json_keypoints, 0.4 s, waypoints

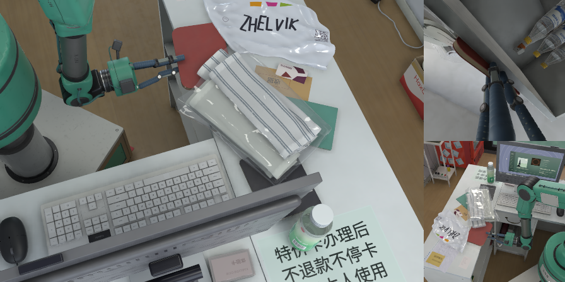R 333 -479 852, 71 -71 0, 0 0 -100, 21. Camera -318 -881 1969, 38 17 -91, 45 -89 2
{"arm": {"points": [248.1, -393.9, 852.6, 332.8, -479.0, 872.4, 332.7, -478.8, 831.9]}}

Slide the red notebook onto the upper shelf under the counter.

{"arm": {"points": [248.1, -394.0, 853.1, 332.8, -479.0, 862.9, 332.8, -479.0, 842.7]}}
